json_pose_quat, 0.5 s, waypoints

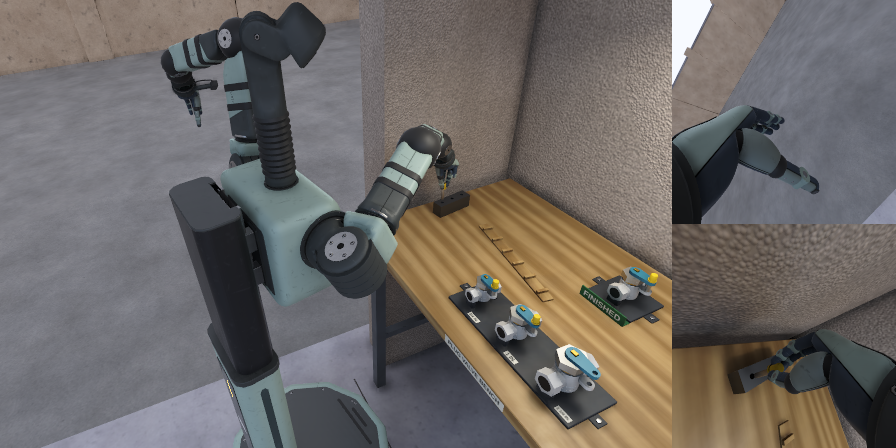R 627 119 109, 1 -2 -100, 91 42 1, 6, tips 13 30 104, 20 48 106, 6 49 105, -8 34 50. L 74 631 319, 0 2 -100, -31 -95 -2, 81, tips 13 10 103, 18 -89 104, 3 -89 105, -11 -90 102. Base. Camera -239 -703 810, 41 70 -58, 84 -54 -7
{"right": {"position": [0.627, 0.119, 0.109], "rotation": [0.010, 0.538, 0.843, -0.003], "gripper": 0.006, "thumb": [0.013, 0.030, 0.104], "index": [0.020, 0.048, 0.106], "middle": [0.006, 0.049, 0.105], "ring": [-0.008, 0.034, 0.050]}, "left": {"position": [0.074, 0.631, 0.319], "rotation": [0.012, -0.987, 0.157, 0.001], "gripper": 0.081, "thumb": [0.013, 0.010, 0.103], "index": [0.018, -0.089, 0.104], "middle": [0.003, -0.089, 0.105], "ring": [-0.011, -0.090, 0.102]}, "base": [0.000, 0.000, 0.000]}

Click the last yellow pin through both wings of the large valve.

{"right": {"position": [0.621, 0.103, 0.118], "rotation": [0.009, 0.540, 0.842, -0.005], "gripper": 0.000, "thumb": [0.014, 0.043, 0.099], "index": [0.019, 0.041, 0.102], "middle": [0.005, 0.042, 0.102], "ring": [-0.008, 0.035, 0.048]}, "left": {"position": [0.075, 0.631, 0.318], "rotation": [0.014, -0.987, 0.157, 0.000]}}
